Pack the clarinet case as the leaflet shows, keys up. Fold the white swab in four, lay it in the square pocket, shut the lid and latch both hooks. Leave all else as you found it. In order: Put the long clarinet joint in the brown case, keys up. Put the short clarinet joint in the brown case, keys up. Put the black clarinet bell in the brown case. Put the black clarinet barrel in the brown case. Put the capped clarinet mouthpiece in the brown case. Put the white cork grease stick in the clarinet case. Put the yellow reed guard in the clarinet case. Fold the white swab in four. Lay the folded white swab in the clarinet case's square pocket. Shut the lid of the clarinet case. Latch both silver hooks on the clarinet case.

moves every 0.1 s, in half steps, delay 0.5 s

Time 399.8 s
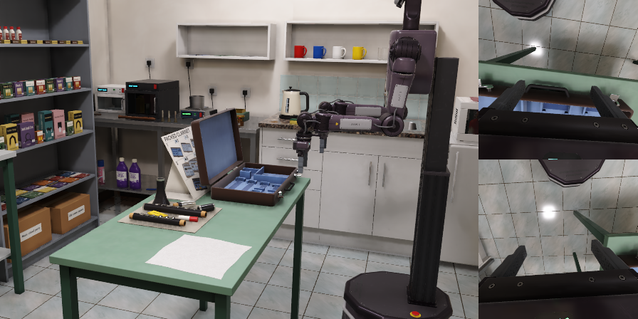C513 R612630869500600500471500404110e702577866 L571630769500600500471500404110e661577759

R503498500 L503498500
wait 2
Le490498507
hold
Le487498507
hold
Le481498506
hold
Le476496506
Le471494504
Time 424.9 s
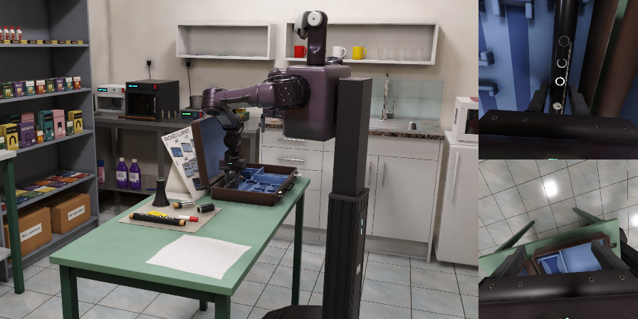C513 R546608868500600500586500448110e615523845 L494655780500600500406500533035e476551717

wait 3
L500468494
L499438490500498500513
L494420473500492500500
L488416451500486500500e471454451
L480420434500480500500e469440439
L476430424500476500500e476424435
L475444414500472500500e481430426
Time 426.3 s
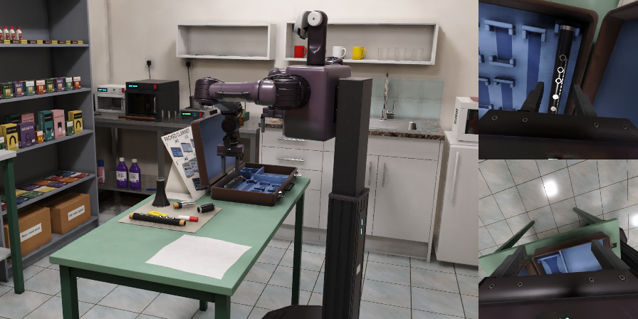C513 R546608868500600500586500448110e615523845 L491635770500600500403500524048e469538705

L462498399500464500500
L460500401499464499500
L459500405499464499500
L457498406499464501500e528504409
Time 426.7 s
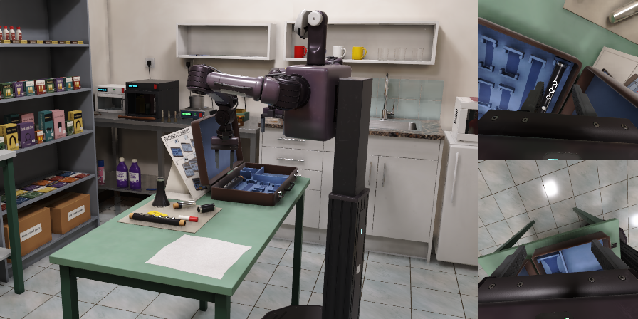C513 R547608868500600500586500448110e615523845 L483624748500600500400500498048e464528679

L456498408499464501500e535504411
L456500410500464500500e539510421
L456500413500464500500e540514431
L453498416500464500500
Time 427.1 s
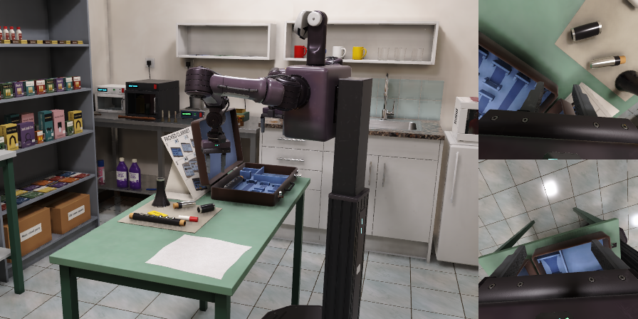C513 R546608868500600500586500448110e615523845 L474624726501600500404501470048e468530655

L453500419500464500500
L452500422499464501500
L452500424499462501500
L452502427500462500500
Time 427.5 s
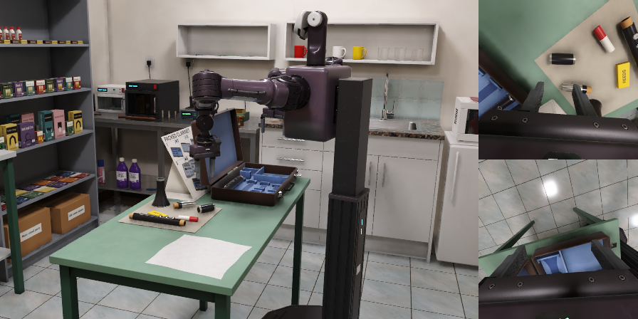C513 R547608868500600500586500448110e615523845 L466624709500600500414500448048e474531640

L451504429500464500500
L452506433499466501500
L457508442499470501500
L466508458500476500500
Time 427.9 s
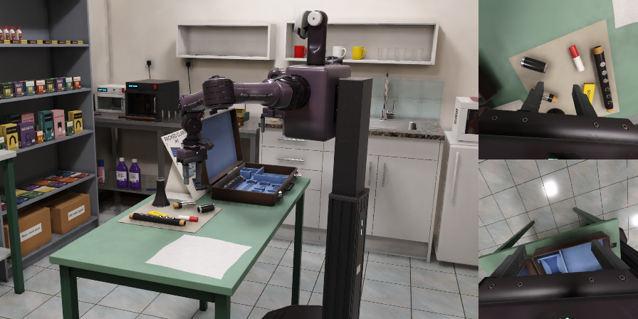C513 R546608868500600500586500448110e615523845 L455624691500600500432500427048e483534627

L476504471500484500500
L489500485499492501500
L499500496
hold
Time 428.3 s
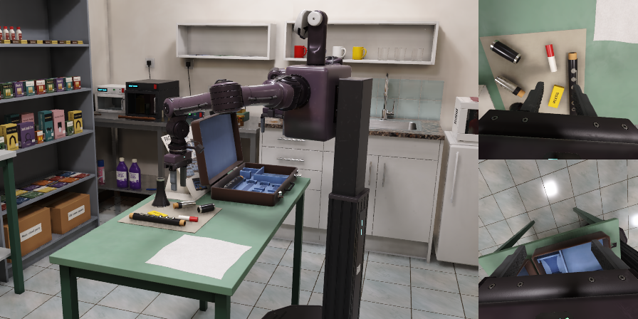C513 R546608868500600500586500448110e615523845 L443625676500600500455500411048e489537621

hold
hold
hold
L503498500
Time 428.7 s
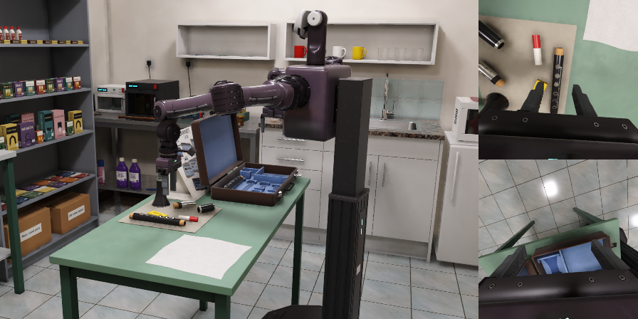C513 R546608868500600500586500448110e615523845 L437627669500600500467500405048e489537621

L503498503
hold
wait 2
L489538502
L479576506
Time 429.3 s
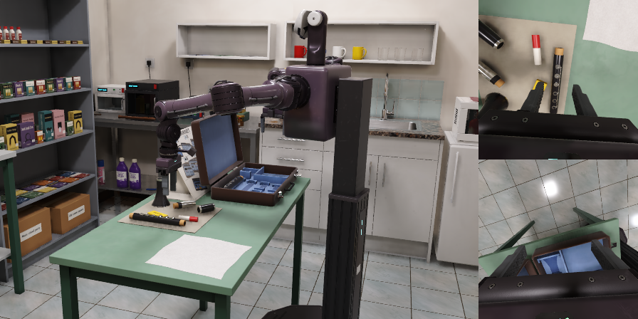C513 R546608868500600500586500448110e615523845 L438627669500600500467500405048e489537621

L476590509
L477586508e458508544
L487576504
L497562500501500501470
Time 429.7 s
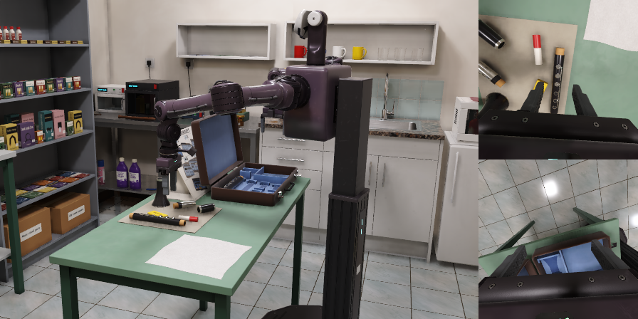C513 R546608868500600500586500448110e615523845 L438627670500600500467500405048e489537621

L504546499
L503530500
L501514499
hold
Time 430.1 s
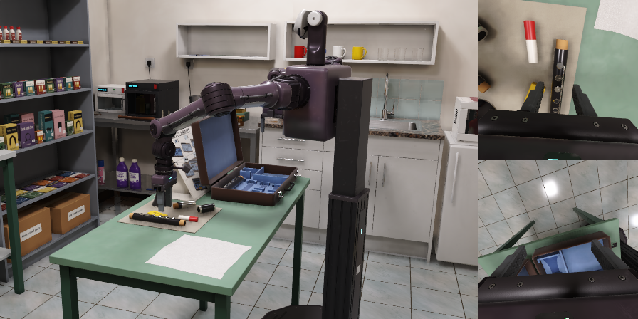C513 R546608868500600500586500448110e615523845 L432647672501600499467500406048e479539631

hold
hold
hold
hold
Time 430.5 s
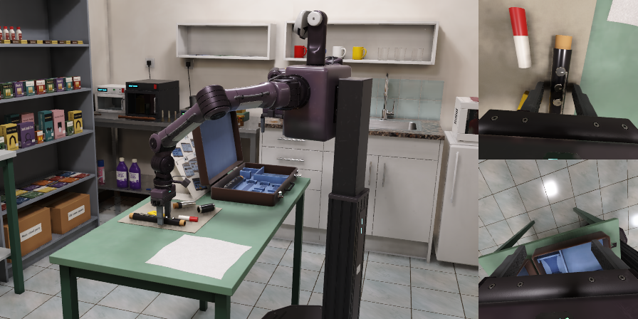C513 R546608868500600500586500448110e615523845 L432656672500600500467500405048e478542633

hold
hold
L500496500
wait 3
L506468500501502501500
L514438503501506501500
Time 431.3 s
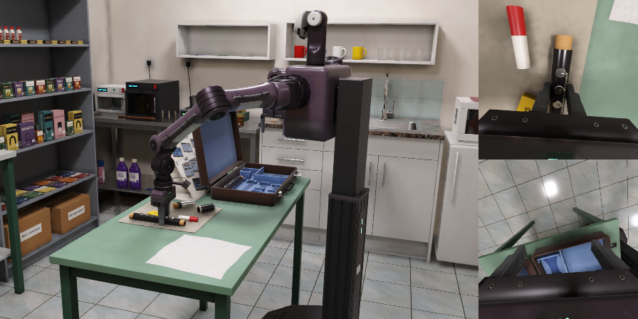C513 R546608868500600500586500448110e615523845 L432657672500600500467500406026e478542634

L539430510500518500500
L566436518500528500500
L575450529500534500500
L576466533500536500500
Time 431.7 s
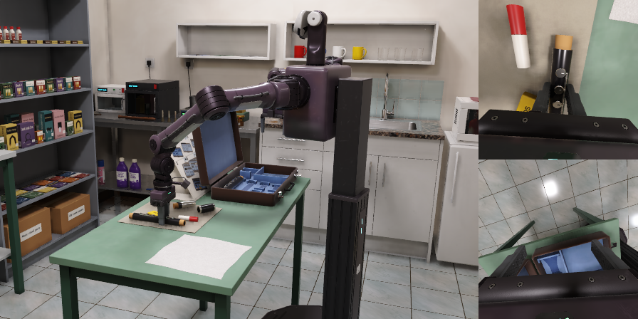C513 R546608868500600500586500448110e615523845 L432654672500600500467500406026e479541632

L575482540500538500500
L574492546500538500500
L573498553500538500500e481494515
L571498557500536500500e470492530
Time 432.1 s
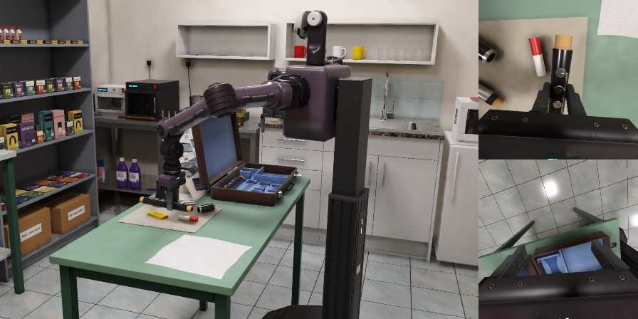C513 R546608867500600500586500448110e615523845 L444641676500600500450500414026e486539624

L568498562500536500500e463492539
L566498569501538499500
L563498575501538499500
L562498579500536500500
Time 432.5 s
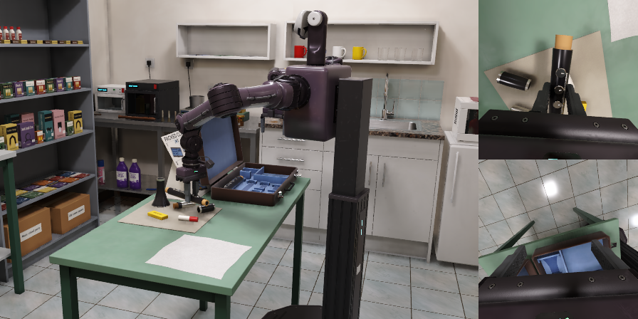C513 R546608868500600500586500448110e615522845 L460639686499600500427500432026e486538624

L560498583500536500500e446492595
L559498587501536499500
L554498592501536499500
L551498594500536500500
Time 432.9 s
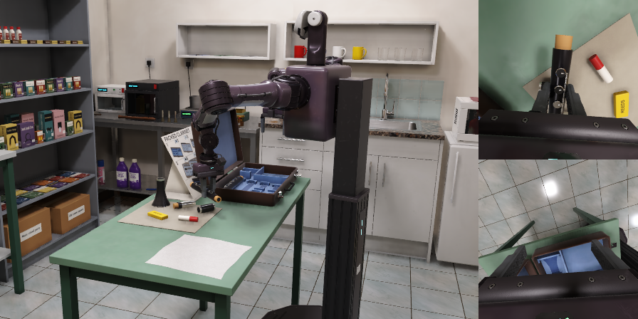C513 R546608868500600500586500448110e615523845 L474639701500600500411500455026e477537634

L548496594501534501500e478504624
L547496595503532500500e489502621
L544500598503532500500e501502619
L541502598501532499500
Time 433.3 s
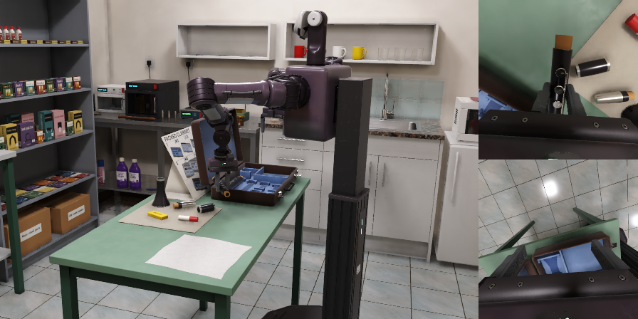C513 R546608868500600500586500448110e615523845 L487639720500600500402500482026e466537658

L538504598500530500500
L534508596501528501500
L529518585503524500500
L521528565501518499500
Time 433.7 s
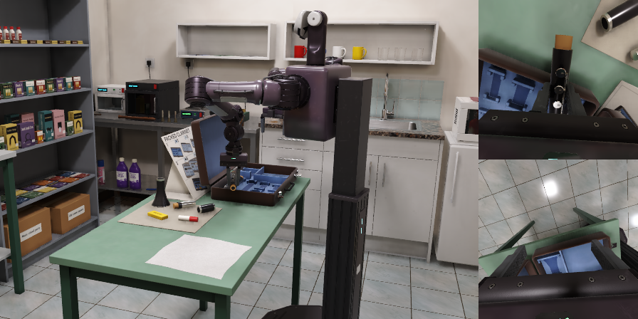C513 R547608868500600500586500448110e615523845 L497639742500600500400500507026e464537685

L511532533503510500500e518516538
L504530507503504500500e509514516
L500516497e503510503
Le501506501
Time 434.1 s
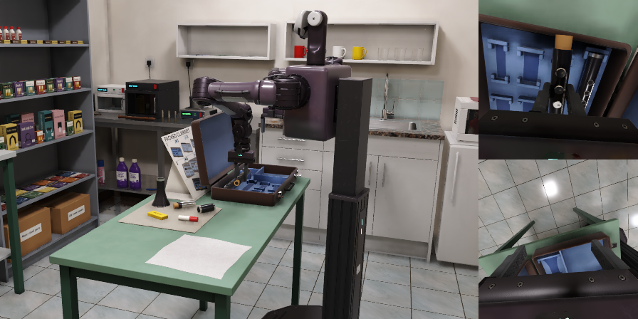C513 R547608868500600500586500448110e615523845 L504641761500600499404500527026e468540703

L500498497
L500498497
hold
hold
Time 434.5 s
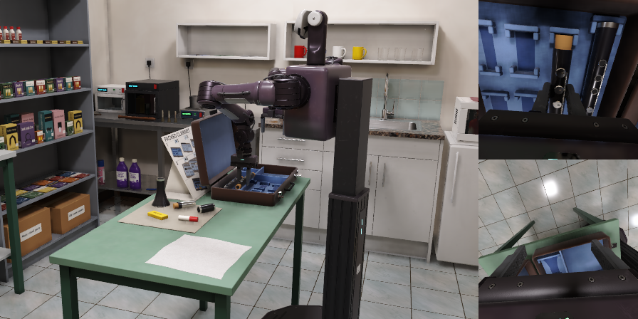C513 R546608868500600500586500448110e615522845 L506648768500600500406500533026e472544712

L500498494
L500500494
hold
hold
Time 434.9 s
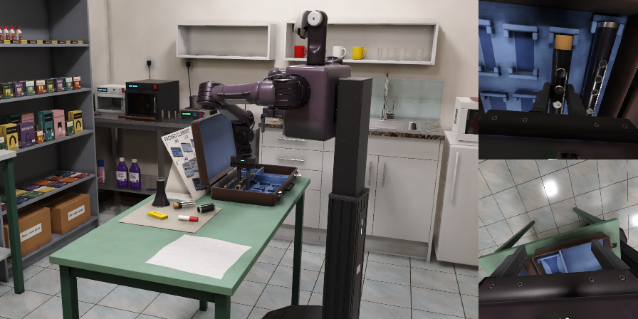C513 R547608868500600500586500448110e615523845 L506648768500600500406500533026e472544712

hold
L500502497500498500500
L500506497
L500516497500498500500
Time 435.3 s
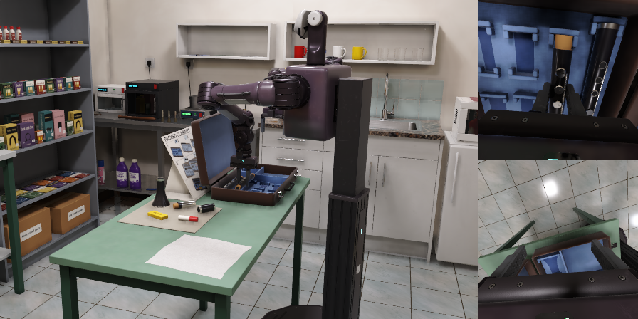C513 R546608868500600500586500448110e615523845 L506649768500600500406500533026e472545712

L500526497500498500510
L500524497
L501514499
hold
hold
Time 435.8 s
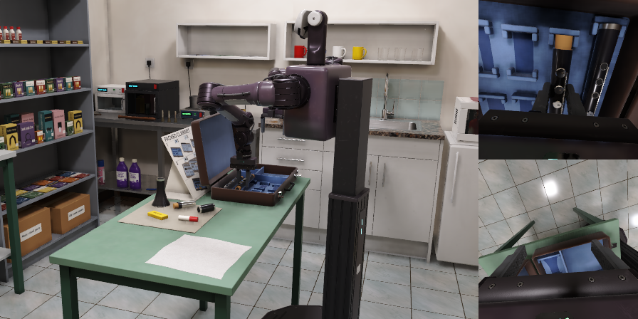C513 R547608868500600500586500448110e615523845 L506650768500600500405500532026e472545712

hold
hold
L500500497
hold
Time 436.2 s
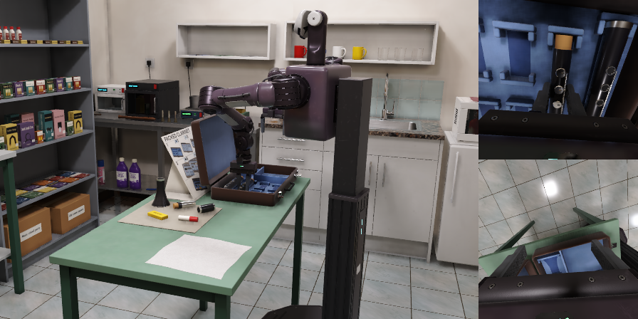C513 R546608868500600500586500448110e615523845 L506655768500600499405500531034e473548713

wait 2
L502470496500502500500e497480500
L499438493499504501529e492460494
L497416481496510504500e492444494
Re496504501 L494408467491518505500e493432493
L492410459487526507500e504410502
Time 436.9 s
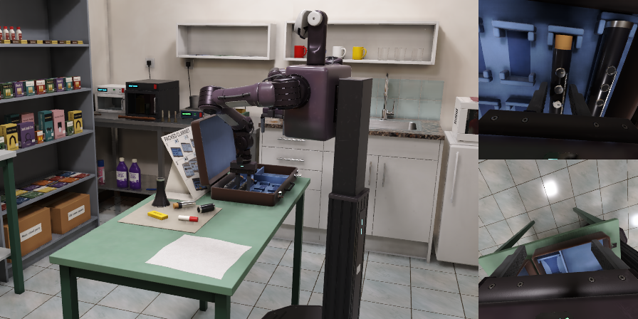C513 R546608868500600500586500448110e615523845 L506655768500600500405500531036e473548713

L489424450484530506500e514394503
L484448447483530508500e518416505
L479468451484530509500e518440505
L474482454485532511500e519450509
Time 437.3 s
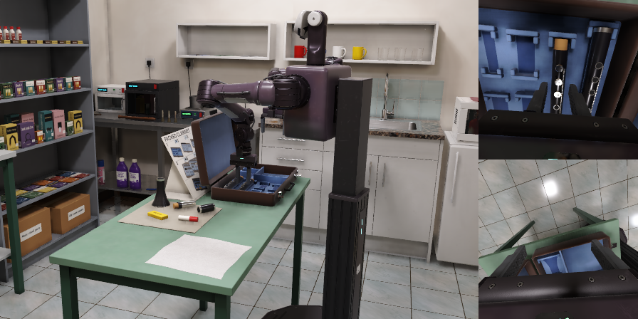C513 R546608868500600500586500448110e615524845 L506641765498600497407499537038e471537711

L469494455487532512500e517464509
L465498456487532512500e511478506
L461498457488532514500e508484503
L456498461491532514500e507484499
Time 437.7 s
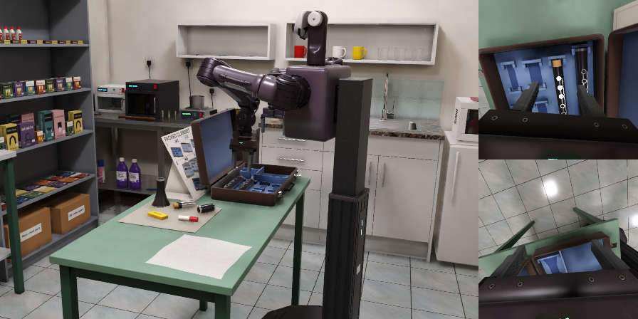C513 R547608868500600500586500448110e615524845 L503627756492599489416499554065e474521711

L453498464491530514500
L449496465491530517500
L448496464491532517500
L445496466492532515500
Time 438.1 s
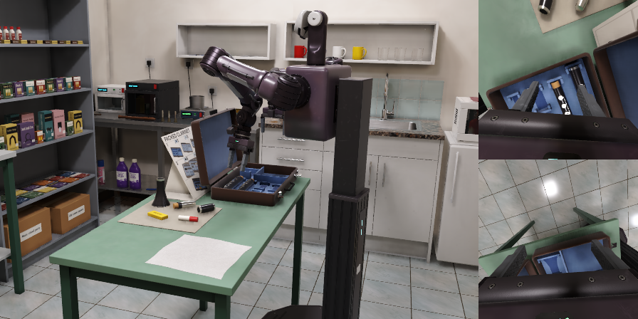C513 R546608868500600500586500448110e615523845 L496625747480596482432499573065e477513712

L441498468494530517500e491498481
L438498470495530518500
L433498472496532517500
L429496476496532517500e477506454
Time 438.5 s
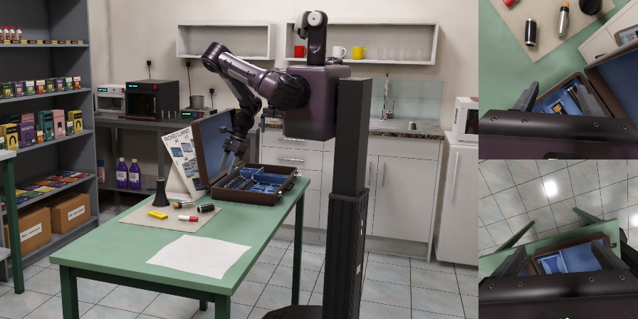C513 R546608868500600500586500448110e615523845 L485625739465592482451499587065e478509711

L426496476498530518500e463520430
L422498477499530517500e463530412
L420498478499532517500e466532395
L419500480501532518500e474536374
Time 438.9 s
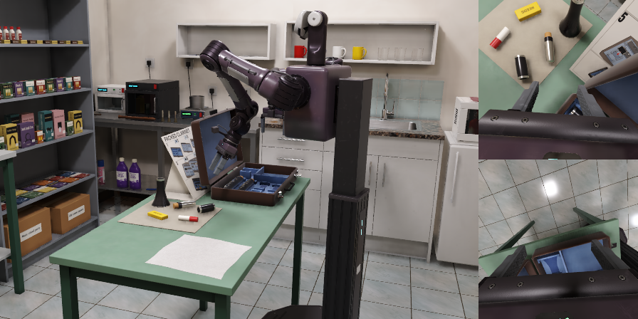C513 R547608868500600500586500448110e615523845 L472624733450585487474499596065e477508707

L419502482502532517500e489534366
L426504487504528516500e503540361
L434502490502526514500e516552363
L444502489502522511500e523552384
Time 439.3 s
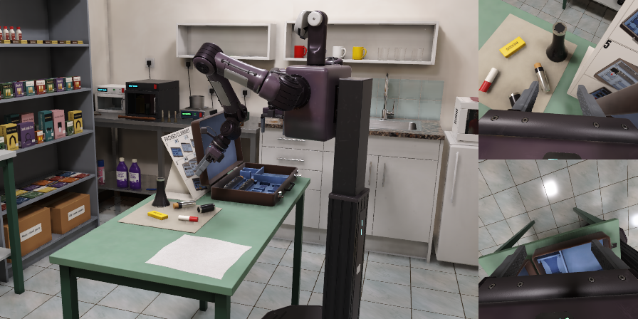C513 R547608868500600500586500448110e615523845 L455624729438578499498499600065e470511693

L452498492504516510500e523540419
L470498497504512507500e515524457
L489498502e505512485
hold
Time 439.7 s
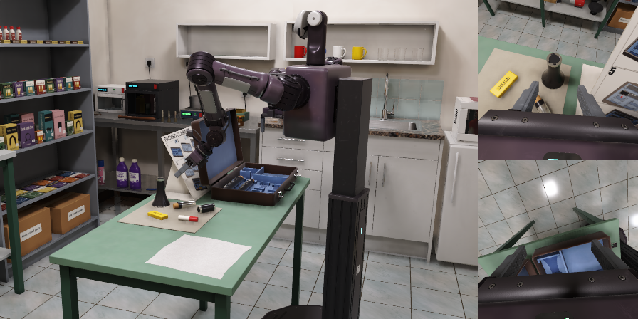C513 R546608868500600500586500448110e615524845 L436625725430569517522499597065e468522657

L504498502500500500500
L503498500
hold
L500500497
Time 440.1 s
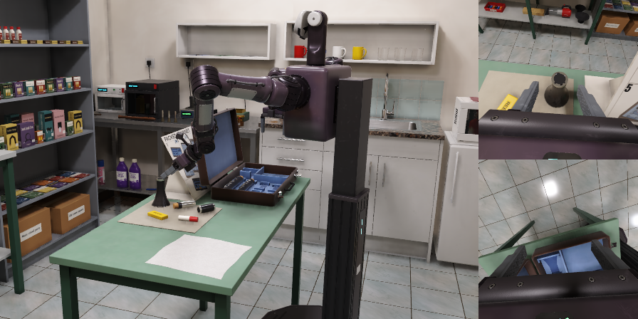C513 R546608868500600500586500448110e615523845 L427625723427564525532500595065e472528644

L499522499e495516507
L494558500e491546511
L484570504e491560514
L470556509500500500461e488552516
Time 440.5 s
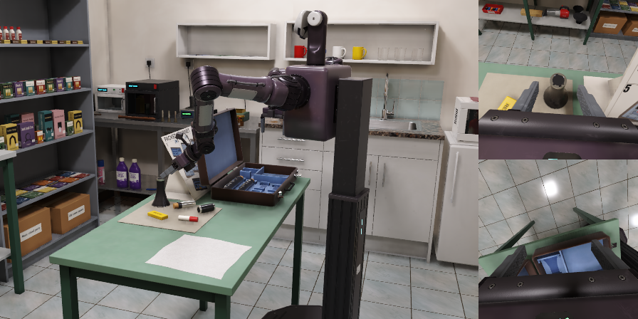C513 R546608868500600500586500448110e615523845 L427625724428564525533500595065e472528645

L466536510e492538515
L476522509e494524511
L487510504e495512507
L497502500
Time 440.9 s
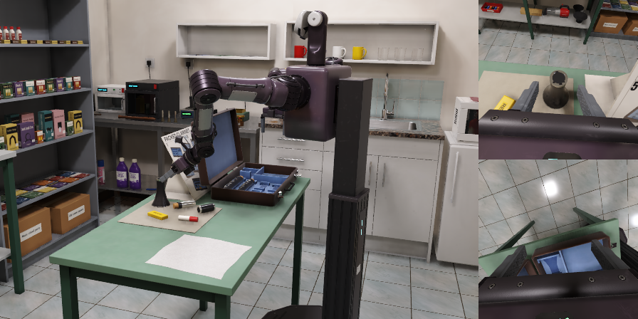C513 R547608868500600500586500448110e615523845 L426633724428565525533500595065e470536646

hold
hold
hold
hold
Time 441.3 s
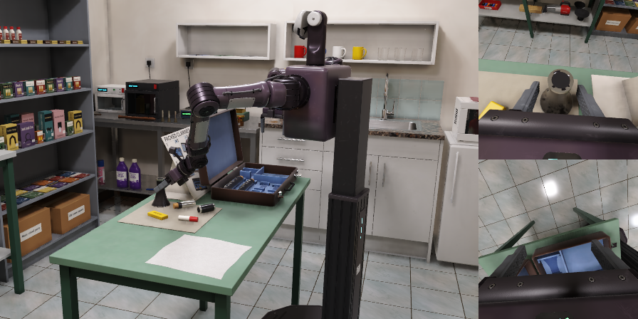C513 R546608868500600500586500448110e615523845 L420641726428565525533500595055e469542649

L504470496e508496482
L512442495500498497500e516488467
L536432486500488489500
L562436479497480481500
L576444476495478477500
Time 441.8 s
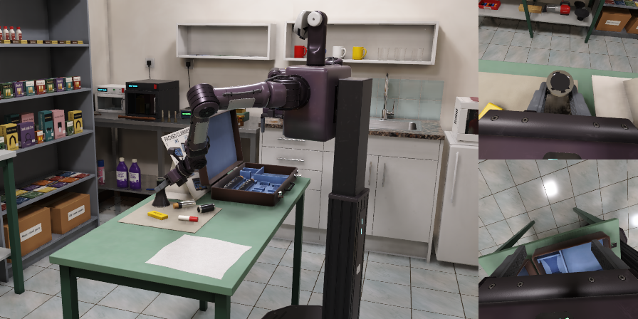C513 R546608868500600500586500448110e615524845 L419641726428565525533500595035e469542649

L580454478495476474500
L580466481495472474500e475484550
L578476488495472474500e469476564
L579488495497472473500e472468570
